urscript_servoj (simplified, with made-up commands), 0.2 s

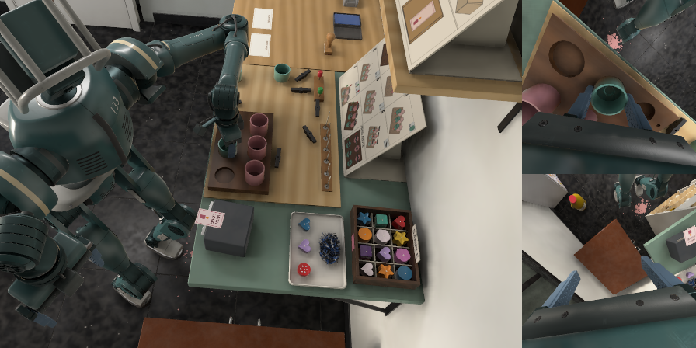R joints -8 131 34 99 -45 101 -151, 356 -322 317, 0 0 -100, 0 100 0, 110. L joints 83 67 -77 135 -88 96 -63, 321 241 58, 0 0 -100, -77 64 0, 55. Torso joints 370. Base. Camera 719 -362 1031, -23 49 -84, 88 48 4
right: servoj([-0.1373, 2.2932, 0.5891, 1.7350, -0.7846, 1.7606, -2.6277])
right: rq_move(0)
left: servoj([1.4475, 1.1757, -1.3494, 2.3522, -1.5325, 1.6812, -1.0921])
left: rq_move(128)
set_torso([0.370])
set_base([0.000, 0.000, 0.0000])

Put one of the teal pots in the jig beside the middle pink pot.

left: servoj([1.4353, 1.1771, -1.3563, 2.3533, -1.5481, 1.6709, -1.0937])
left: rq_move(141)
set_base([0.000, 0.000, 0.0001])
